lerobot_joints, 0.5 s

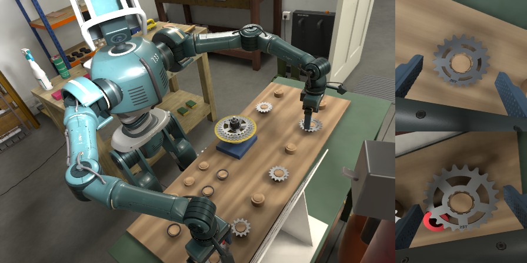R joints 85 36 -92 58 -90 82 -153, 596 -295 44, 1 1 -100, -8 -100 -1, 109. L joints 91 38 -101 56 -83 82 -157, 598 335 68, 1 0 -100, 11 -99 0, 98. Torso joints 440. Base. Camera 868 -501 774, -56 51 -65, 76 62 -17
{"right_j1.pos": 84.6, "right_j2.pos": 35.7, "right_j3.pos": -92.5, "right_j4.pos": 58.2, "right_j5.pos": -90.3, "right_j6.pos": 82.1, "right_j7.pos": -152.9, "right_grip.pos": 99, "left_j1.pos": 91.3, "left_j2.pos": 37.8, "left_j3.pos": -101.4, "left_j4.pos": 55.6, "left_j5.pos": -83.3, "left_j6.pos": 81.6, "left_j7.pos": -156.5, "left_grip.pos": 89, "t1.pos": 439.8, "forward.pos": 0.0, "left.pos": 0.0, "turn_left.pos": 0.0}

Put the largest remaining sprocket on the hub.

{"right_j1.pos": 85.0, "right_j2.pos": 35.8, "right_j3.pos": -92.4, "right_j4.pos": 58.6, "right_j5.pos": -90.3, "right_j6.pos": 82.6, "right_j7.pos": -152.5, "right_grip.pos": 82, "left_j1.pos": 91.3, "left_j2.pos": 37.9, "left_j3.pos": -101.4, "left_j4.pos": 55.7, "left_j5.pos": -83.3, "left_j6.pos": 81.6, "left_j7.pos": -156.5, "left_grip.pos": 89, "t1.pos": 439.8, "forward.pos": 0.0, "left.pos": 0.2, "turn_left.pos": 0.0}
